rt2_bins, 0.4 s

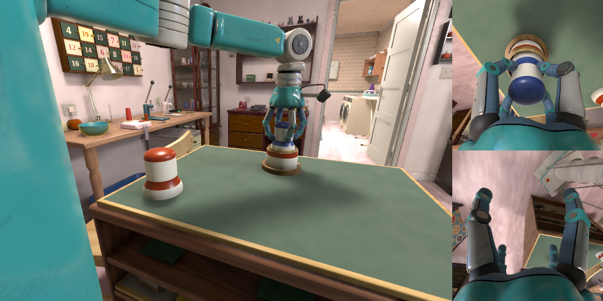R 346 -236 1240, 0 0 -100, 0 100 0, 126, tips 0 -73 123, 72 0 123, 0 72 123, -72 0 123. L 562 413 1078, 0 0 -100, -50 -86 0, 44, tips 0 28 123, 29 0 122, 0 -30 122, -28 0 123. Base. Head 54 17. Camera 130 76 1201, 56 77 -30, 81 -59 0

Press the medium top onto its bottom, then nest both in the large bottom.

0 128 128 128 128 128 128 0 128 128 128 128 128 128 128 128 128 128 128 128 129 128 127 128 128 128 110 128 141 129 140 128 129 128 116 129 113 128 128 128 128 128 128 128
